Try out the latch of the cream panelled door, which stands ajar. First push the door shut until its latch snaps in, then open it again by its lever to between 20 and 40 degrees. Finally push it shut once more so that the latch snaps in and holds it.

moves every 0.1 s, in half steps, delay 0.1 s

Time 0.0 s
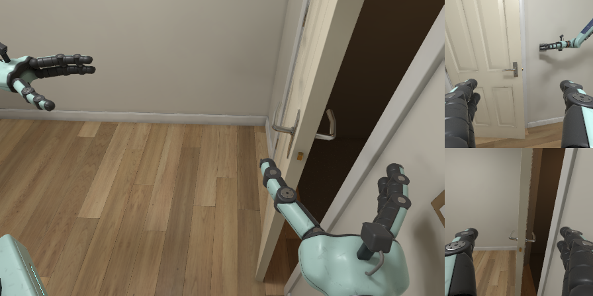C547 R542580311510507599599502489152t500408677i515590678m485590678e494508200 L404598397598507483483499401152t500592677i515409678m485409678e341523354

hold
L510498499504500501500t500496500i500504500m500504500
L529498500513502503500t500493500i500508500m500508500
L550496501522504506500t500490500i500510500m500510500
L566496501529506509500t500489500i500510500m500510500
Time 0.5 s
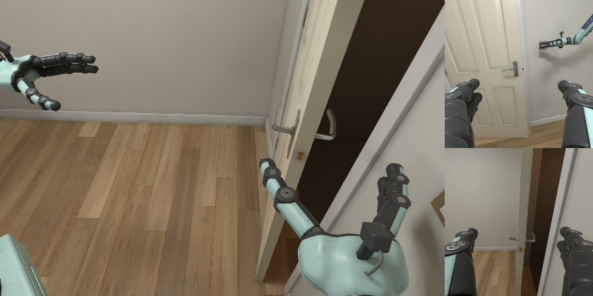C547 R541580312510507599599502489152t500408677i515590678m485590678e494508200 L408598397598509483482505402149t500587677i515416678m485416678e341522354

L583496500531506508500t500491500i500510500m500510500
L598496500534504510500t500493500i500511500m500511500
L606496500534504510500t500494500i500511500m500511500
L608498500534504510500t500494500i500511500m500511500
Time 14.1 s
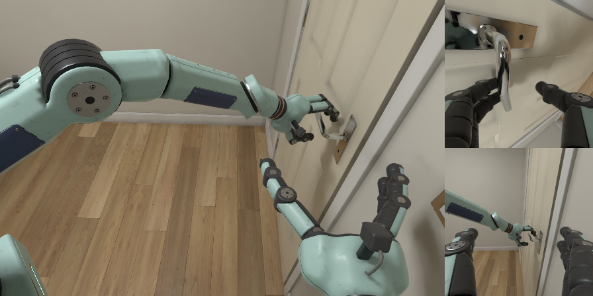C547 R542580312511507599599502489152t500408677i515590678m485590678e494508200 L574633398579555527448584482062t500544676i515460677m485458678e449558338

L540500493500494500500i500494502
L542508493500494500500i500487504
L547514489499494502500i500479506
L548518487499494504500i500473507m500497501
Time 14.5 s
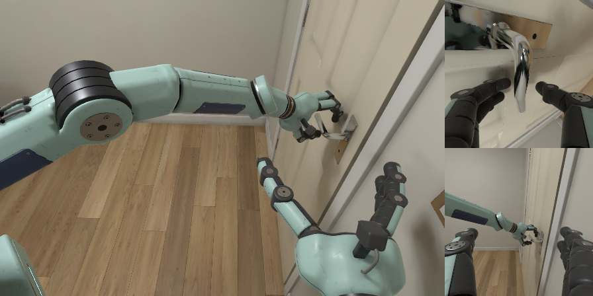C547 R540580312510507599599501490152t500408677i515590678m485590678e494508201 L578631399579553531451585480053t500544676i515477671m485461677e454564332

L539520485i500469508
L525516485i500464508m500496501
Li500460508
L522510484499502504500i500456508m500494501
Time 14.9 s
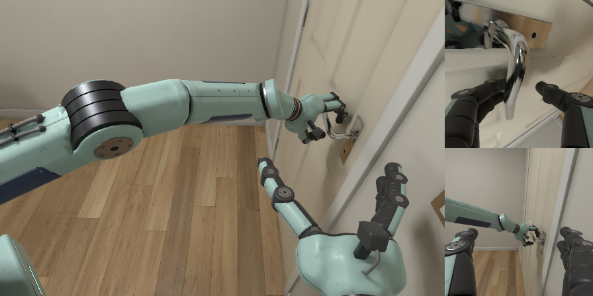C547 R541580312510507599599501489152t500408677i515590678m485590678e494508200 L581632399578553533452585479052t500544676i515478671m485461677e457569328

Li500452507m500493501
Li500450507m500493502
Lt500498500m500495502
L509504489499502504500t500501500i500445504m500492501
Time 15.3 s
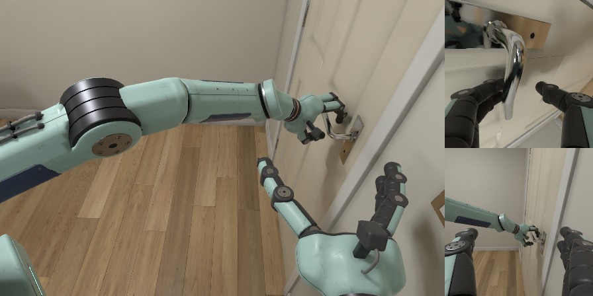C547 R540580312510507599599501489152t500408677i515590678m485590678e494508200 L580632399578553533452585479054t500544676i515476673m485459678e457569329

L487496491499506504500t500505500i500439502m500488501
L466478490501508504500t500509500i500435497m500485500
L458444482t500511500i500434492m500490499
L450426476t500512500i500441488m500493499e460406484
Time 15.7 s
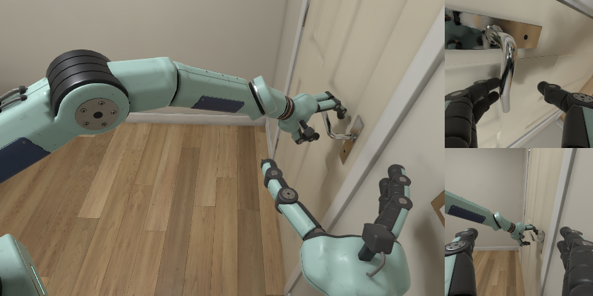C547 R542580311511507599599501489152t500408677i515590678m485590678e494508200 L574628397579553530450585481088t500551676i515437678m485445679e449555335

L436426472499502502500t500511500i500456486m500495499e453396471
L417432471i500479491e442392468
L403438472i500525508e431394473
R497498503 L401442473i500538511e430406469
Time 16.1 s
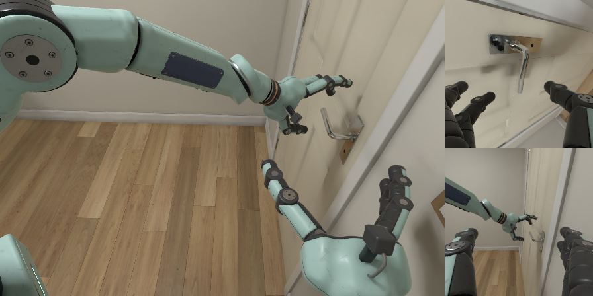C547 R541580311510507599599502490152t500408677i515590678m485590678e494508200 L560612391580553529450585481118t500561677i515401668m485440678e437534330

L414450472i500537510e435420468
L430460471i500521504e443438472
R500500500 L449470479e456456483
R500500500 L465482485e467472492
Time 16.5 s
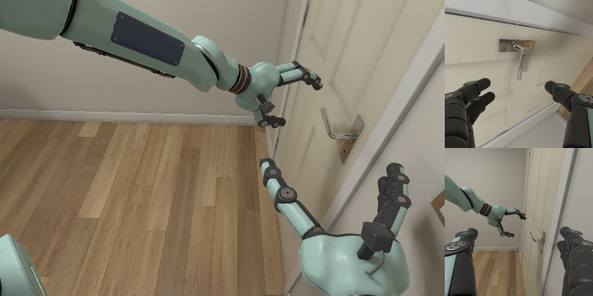C547 R541580312510507599599502490152t500408677i515590678m485590678e494509200 L544603386579554529450584481101t500562677i515438678m485440678e426520323

L483492492
R501500498 L496500495
hold
L500500500
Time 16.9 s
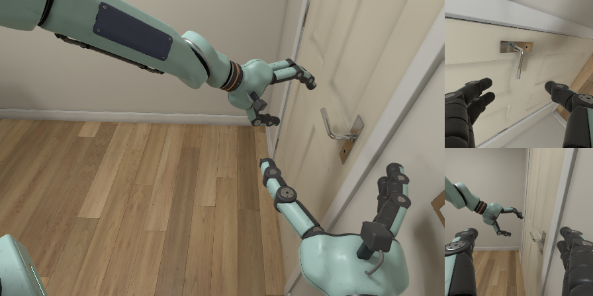C547 R542580312510507599599502489152t500408677i515590678m485590678e494508200 L543602385579554529449584481100t500562677i515439678m485440678e424519323

hold
hold
hold
hold
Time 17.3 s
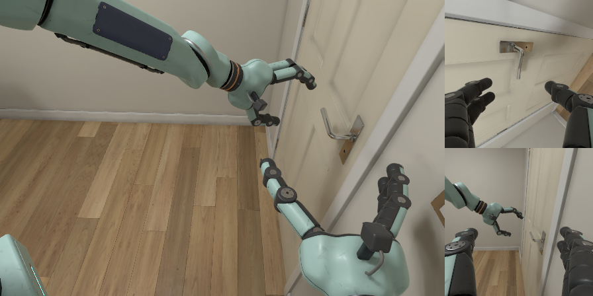C547 R542580312510507599599502489152t500408677i515590678m485590678e494508200 L542602385579554529449584481100t500562677i515439678m485440678e424519323

hold
hold
hold
hold
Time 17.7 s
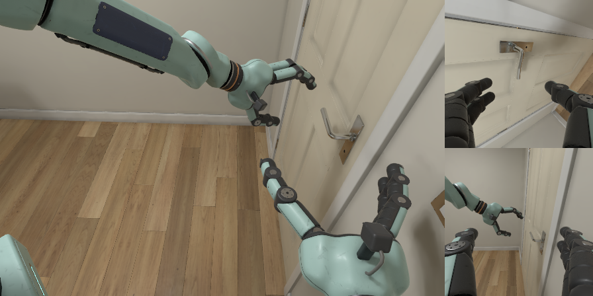C547 R542580311510507599599502489152t500408677i515590678m485590678e494508200 L543602385579554529449584481100t500562677i515439678m485440678e424519323

hold
hold
hold
hold
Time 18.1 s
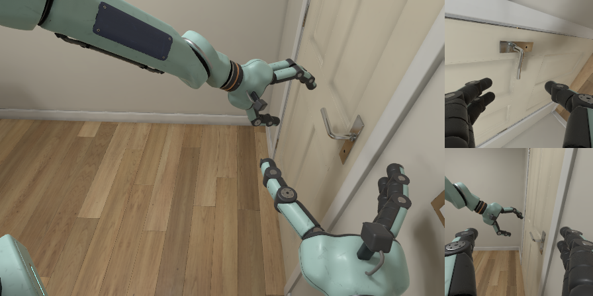C547 R542580311510507599599502489152t500408677i515590678m485590678e494508200 L543602385579554529449584481100t500562677i515439678m485440678e424519323

done
